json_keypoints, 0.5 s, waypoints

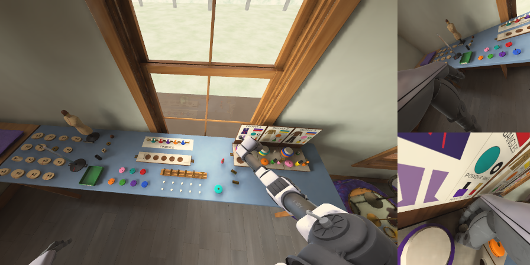R 376 -643 31, 0 -1 -100, -12 -99 1, 19, tips 15 30 124, 22 64 125, 5 63 125, -12 43 56, -28 40 51. L 430 400 239, 0 0 -100, -100 0 0, 96, tips 15 12 123, 26 -105 124, 5 -106 125, -16 -106 122, -40 -102 103. Base. Camera 219 -43 908, 47 -35 -81, -59 -81 0
{"right": {"points": [375.7, -642.6, 151.3, 378.0, -624.1, 31.2, 373.3, -662.5, 31.5], "thumb": [14.7, 29.9, 124.5], "index": [22.0, 64.1, 125.4], "middle": [5.0, 63.1, 125.1], "ring": [-11.8, 42.8, 56.1], "little": [-27.7, 39.9, 50.9]}, "left": {"points": [429.9, 400.0, 358.9, 371.9, 400.0, 238.9, 487.9, 400.0, 238.9], "thumb": [15.0, 12.0, 123.1], "index": [25.9, -105.4, 124.4], "middle": [5.0, -106.2, 125.3], "ring": [-16.1, -106.3, 121.7], "little": [-39.7, -102.0, 103.2]}, "base": [0.0, 0.0, 0.000]}

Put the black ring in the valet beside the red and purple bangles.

{"right": {"points": [376.0, -642.1, 173.6, 378.9, -618.7, 53.5, 373.0, -666.9, 53.8], "thumb": [14.7, 26.3, 124.4], "index": [22.1, 68.4, 125.4], "middle": [5.0, 68.0, 125.0], "ring": [-11.7, 42.3, 57.6], "little": [-27.6, 39.4, 51.9]}, "left": {"points": [429.9, 400.0, 358.9, 371.9, 399.9, 238.9, 487.9, 399.9, 238.9]}, "base": [0.1, 0.0, 0.000]}
